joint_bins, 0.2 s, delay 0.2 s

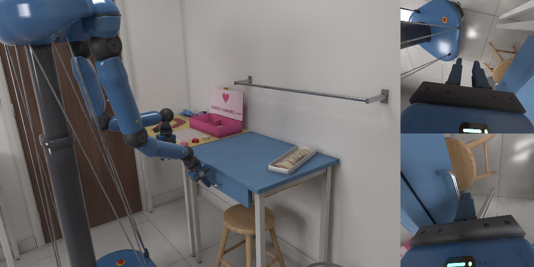R joints -17 6 60 -13 -38 -65, 519 -109 704, 49 1 -87, -87 -1 -49, 0. L joints -23 1 94 3 -103 -66, 383 72 833, -14 0 -99, 99 1 -14, 26. Torso joints 756. Base. Camera -260 -1412 1431, 48 83 -29, 85 -52 -7

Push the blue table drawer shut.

128 130 126 128 129 128 0 128 128 128 128 128 128 71 128 128 128 128
